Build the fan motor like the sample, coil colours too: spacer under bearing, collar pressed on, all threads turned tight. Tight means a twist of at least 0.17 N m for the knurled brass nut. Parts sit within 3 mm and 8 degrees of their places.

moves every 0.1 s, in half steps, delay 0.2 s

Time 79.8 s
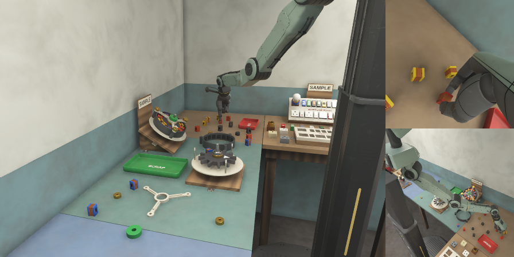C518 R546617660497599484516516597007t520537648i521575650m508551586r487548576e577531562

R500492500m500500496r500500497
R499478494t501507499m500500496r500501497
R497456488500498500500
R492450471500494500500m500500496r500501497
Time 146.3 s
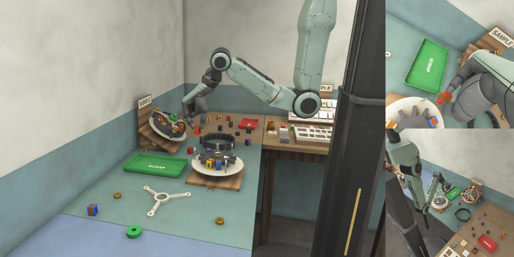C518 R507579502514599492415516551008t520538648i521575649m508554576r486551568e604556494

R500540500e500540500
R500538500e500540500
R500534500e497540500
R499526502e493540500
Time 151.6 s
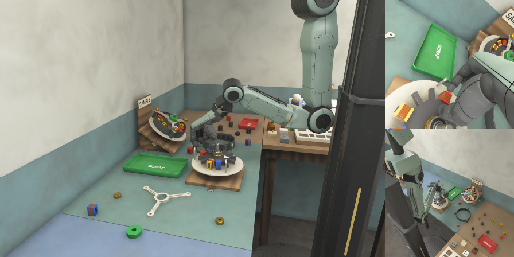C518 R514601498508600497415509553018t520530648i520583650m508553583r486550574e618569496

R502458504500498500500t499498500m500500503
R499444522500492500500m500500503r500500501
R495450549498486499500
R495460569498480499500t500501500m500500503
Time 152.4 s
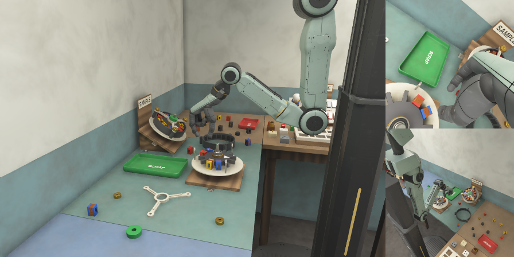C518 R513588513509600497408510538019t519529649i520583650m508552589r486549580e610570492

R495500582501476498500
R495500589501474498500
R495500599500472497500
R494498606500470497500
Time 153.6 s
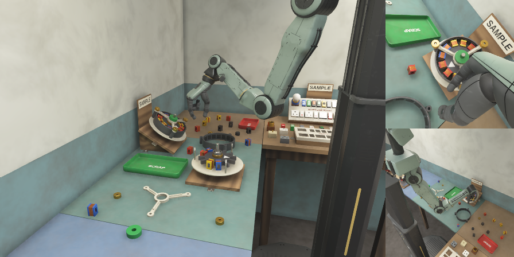C518 R511588579513599504405514474019t519530649i520583650m508552590r486549580e576561530

R495500599503472500500
R496500590503474500500
R498502579503478500500
R495504572503480500500
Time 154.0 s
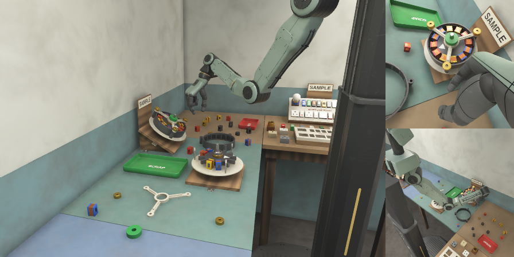C518 R510588602513599507413515452019t519530649i520583650m508552590r486549580e569548549

R495508566501480498500
R497514556501484498500
R500518540503490500500
R499512517503494500500
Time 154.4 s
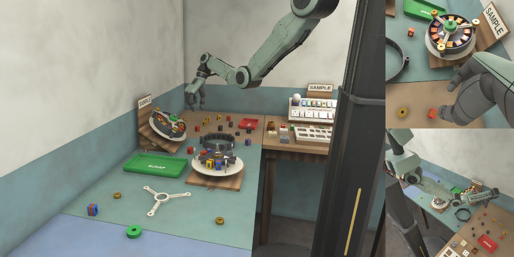C518 R509589618513599509422516439019t519530649i520583650m508552590r486549580e564534563

hold
hold
hold
R500502500
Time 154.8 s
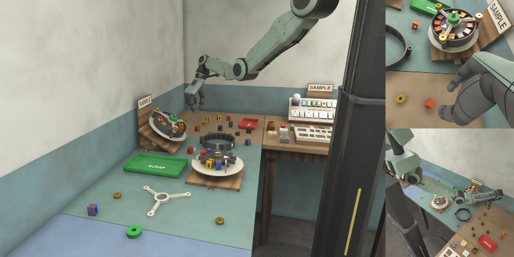C518 R509591622513599510425516436019t519530649i520583650m508552590r486549580e563532564

R500514500e501516498
R500530500e500534500
R500540500e500544500
R499538502e500542500
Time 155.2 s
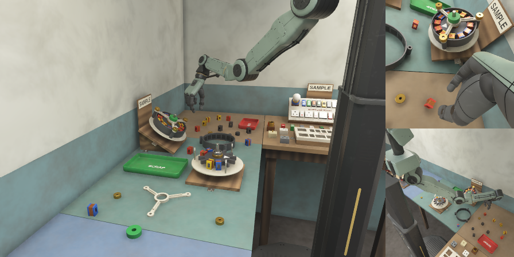C518 R509594622513599510425516437019t519530649i520583650m508552590r486549580e563536564

R500530500e500532500
R500514500
hold
hold
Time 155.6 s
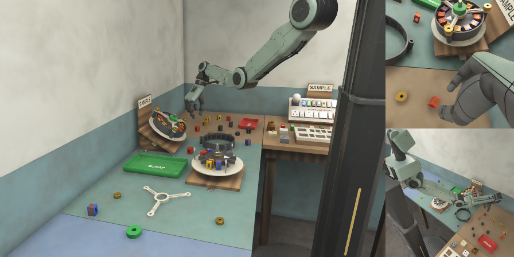C518 R509602622513599510425516437019t519530649i520583650m508552590r486549580e563542564

hold
R500526497
R500550497
R500556497
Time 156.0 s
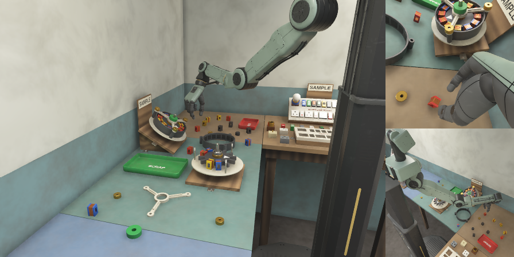C518 R509602622513599511424517437019t519530649i520583650m508552590r486549580e563542564

R500548500
R500540500
R500530500
R500516500
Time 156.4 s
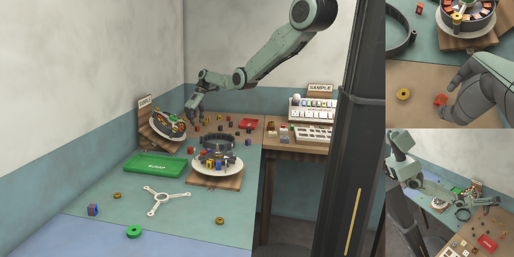C518 R509613621513599510425517436019t519530649i520583650m508552590r486549580e563542565

hold
hold
hold
Rt500502500i500498500
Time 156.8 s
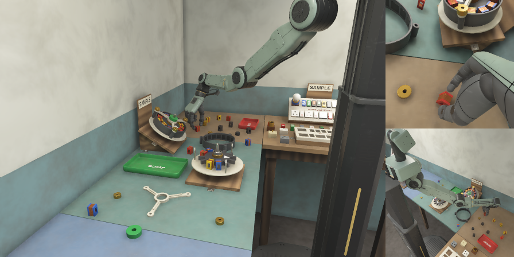C518 R509617622513599510425517437019t519530649i520583650m508552590r486549580e563541565

Rt500505500i500495500
hold
Rt500504500i501495500
Rt500504500i501495500
Rt500504500i501495500
Rt500504500i500495500
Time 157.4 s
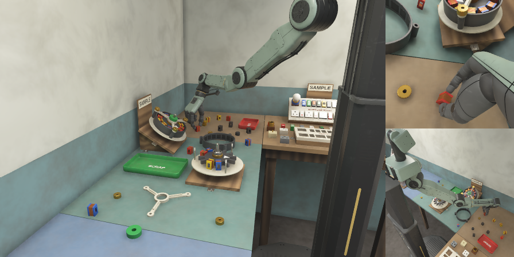C518 R509617622513599510424517437011t520535649i521578650m508552590r486549580e563541565

Rt500502499i500497499
Rt501506498i501494498m500500497r500500498
R500500500t501507498i501493498m500499496r500500496
R500494500t501508498i501493498
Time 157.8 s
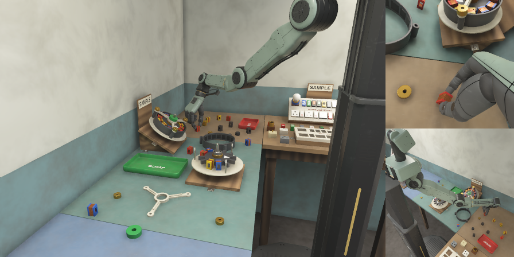C518 R509617622513599510424516437008t520536649i521575650m508552590r486549579e563541565

R500490500m500500496r500500497
Ri501493498m500500496r500500497
Rm500500496r500500497
Rm500500496r500501497
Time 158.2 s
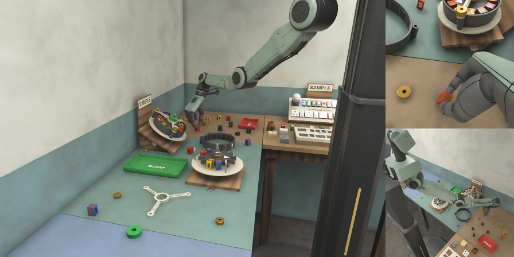C518 R509615622513599510424517437007t520537648i521574650m508552584r486549575e563541565

Rm500500496r500501497
R500496500
R498488499m500501497r500501497e501494498
R498474499e501478498
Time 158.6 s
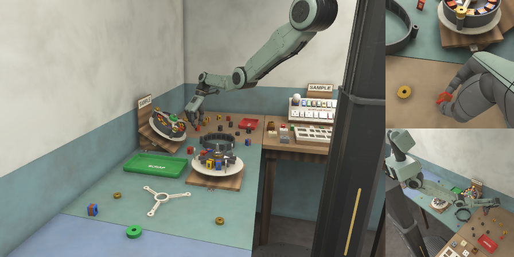C518 R509615622513599510424516437007t520537648i521574650m508552579r486550571e563541565

R500460500e501466498
R501458498m500501498r500501498e501462498
R501466498e500460500
R500482500e500472500
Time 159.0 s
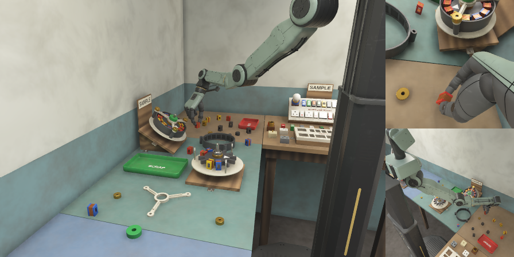C518 R509609622513599511424517437007t520537648i521574650m508553577r486551569e563535565

Re500490500
hold
hold
hold
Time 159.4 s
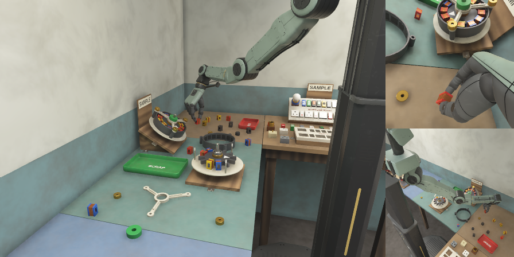C518 R509606621513599510424517437008t520537648i521574650m508554575r486551567e563532565

R501470498
R501440498
R500416493
R499408482500502500500
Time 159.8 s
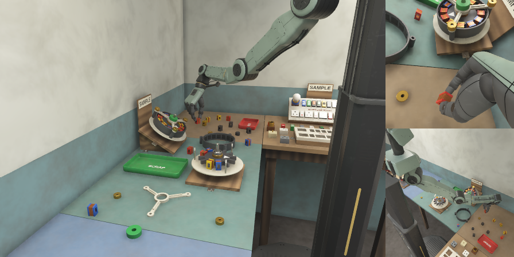C518 R509601621513599511424516437008t520537648i521574650m508554575r486551567e563533564

R499428459500506500500
R497458438498510499500
R498478423498512499500
R498490410498514499500
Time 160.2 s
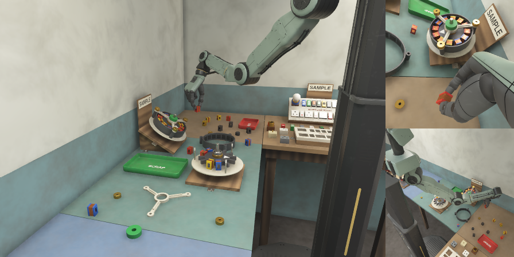C518 R509584615512599511422516439008t520537648i521574650m508554575r486551567e565540557

R498500398498516499500
R497502392498516499500
R497502392498516499500
R497502392497516500500
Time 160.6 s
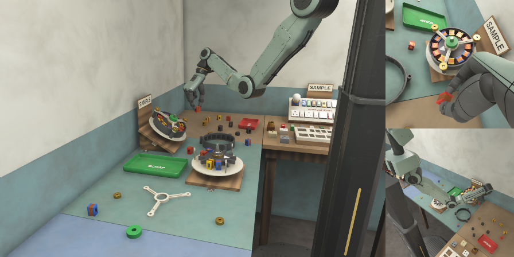C518 R508582595514599510416517448008t520537648i521574650m508554575r486551567e569553541

R497502392497518500500
R496502394498518499500
R496502394498516499500
R497500392497516500500
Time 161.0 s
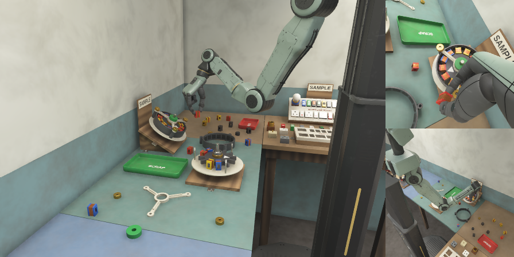C518 R507582571515599508410517460008t520537648i521574650m508554575r486551567e575562525

R497500392497516500500
R496502394500516500500
R497502392499516502500
R497500392497516500500
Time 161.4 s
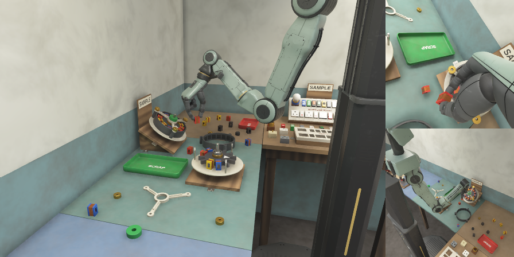C518 R506582547516599506406517471008t520537648i521574650m508554575r486551567e582568510

R496500394497516500500
R496500394497516500500
R497500395500516500500
R499500396500516500500
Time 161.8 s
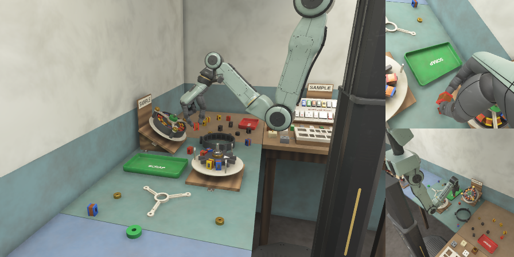C518 R505583523516599503403516483008t520537648i521574650m508554575r486551567e590570500

R498504400497516500500
R497516409497514500500
R497530425499512502500
R499544452
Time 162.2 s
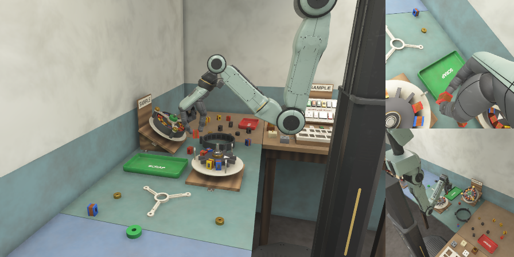C518 R505583500517599502401517496008t520537648i521574650m508554575r486551567e596571495

R500552477497502500500
R500550493497502500500
R500546500
R500542500
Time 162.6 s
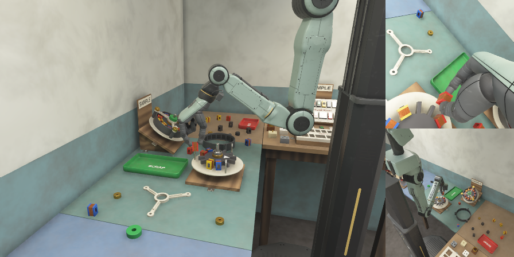C518 R505593490517599500401517500008t520537648i521574650m508554575r486551567e602571494

R500534500
R500518500
hold
hold
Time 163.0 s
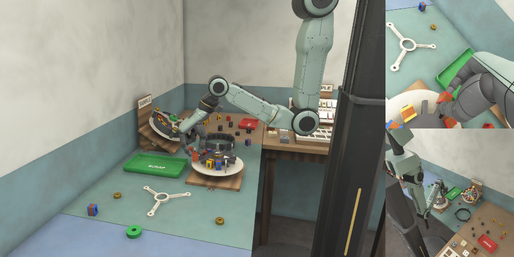C518 R505602490517599500401517501008t520537648i521574650m508554575r486551567e605571494

hold
hold
R500502503500502503500
R500502503501504506500
R504502501
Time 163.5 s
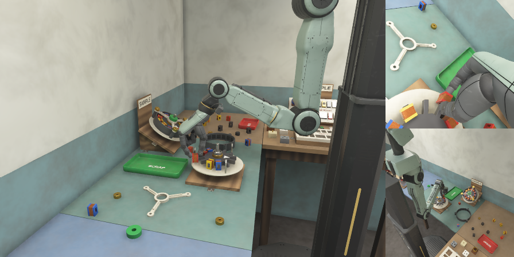C518 R505602490516599500401516501008t520537648i521574650m508554575r486551567e606571494

R506504499
R507504500
R512504501
R514504501t499505499i501491498
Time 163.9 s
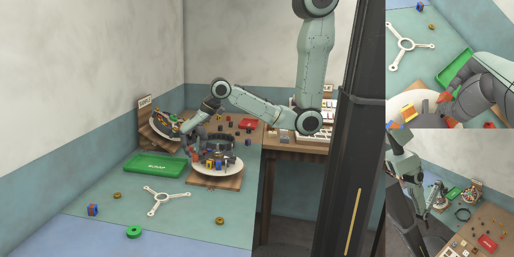C518 R505602491514599500401514502007t520538648i521575650m508554575r486551567e608571494

R516504499500500500500
R516502499499500504500
R514502501501500508500
R516502502501500511500
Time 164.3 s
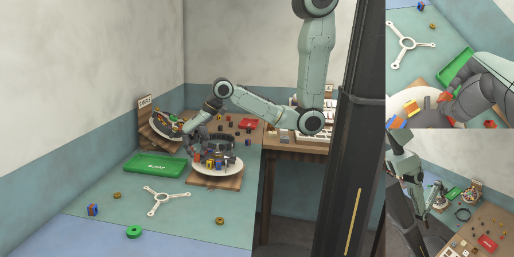C518 R508602491513599500401513502007t519538648i521575650m508554575r486551567e612570494

R517502501500500510500
R500500500500500500500
R494502501500500500500
hold
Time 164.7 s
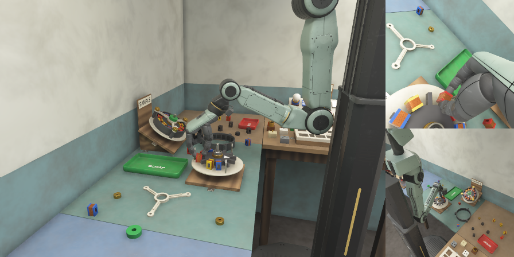C518 R510601491506600500400506502006t519540648i521576651m508554575r486551567e617570494

hold
Rt501506499i501493498
hold
hold
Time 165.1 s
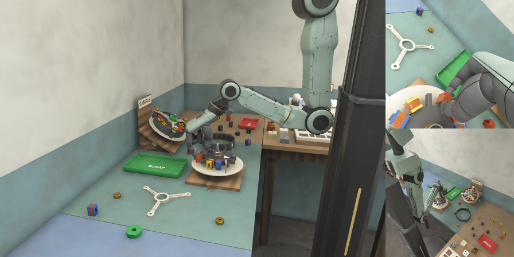C518 R509601491506600500400506502007t519538648i521574650m508554575r486551567e617570494

R504504501
R507504500500500503500
R510504500
R513506500
R514506501
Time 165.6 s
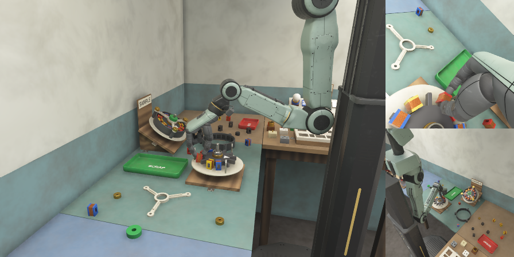C518 R509601491505600500400505502006t519539648i521574650m509554575r486551567e618570494

R514506501
Rt501502499
hold
R504504501
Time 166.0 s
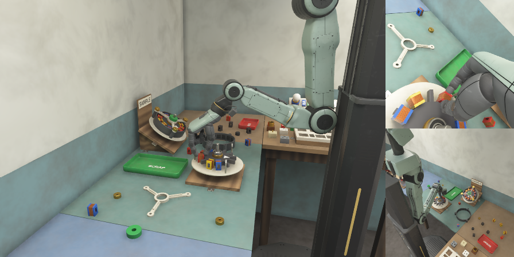C518 R511601491505600500400505502005t519541648i521576651m509554575r486551567e621569494

hold
R500500500
hold
Ri502490497
hold
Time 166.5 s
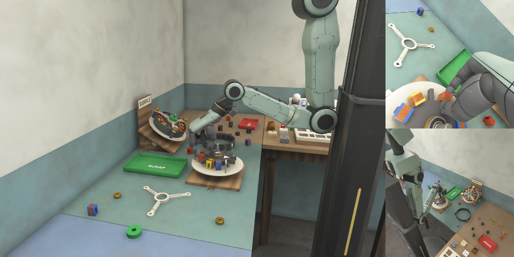C518 R512601491505600500400505502006t520540648i521575651m509554575r486551567e621569494

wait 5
Rt500503500i500494499
R503502500t500501500i500499500
R506504499t500499500i500501500
hold
Rt500498500i500500499
Rt500497500
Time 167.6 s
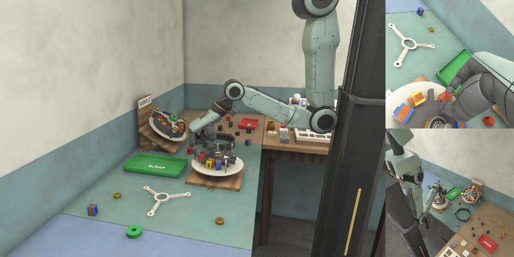C518 R512601491505600500400505502007t520540648i521577651m508554575r486551567e621569494

Rt500494500i500503499
Rt500489501i499506500m500499505r500498505
Rt500488502i499506500m500499507r500499506
Rt500489501i499503500m500500507r500499508
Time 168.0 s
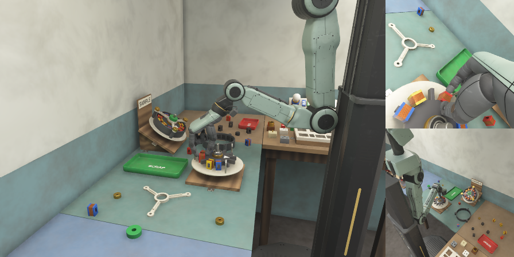C518 R512601491505600500400505502010t519537647i521579650m508554575r486551567e621569494

Rt500490501m499500507r500499507
Ri500499500m499500507r500499506
Rt500491501m500499505
Rt500491502m500500503r500499502
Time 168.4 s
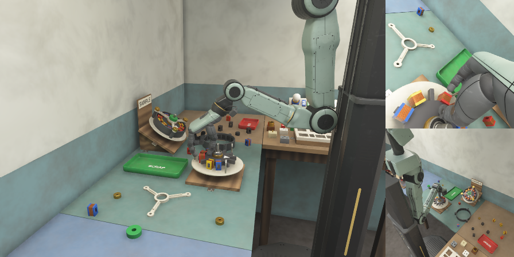C518 R512601491505600500400505502019t520530648i520584650m508552586r486549578e621569494

hold
Rt500490502
Rm500500501
R504502501
R504494501e503490500
R504480501e504474501
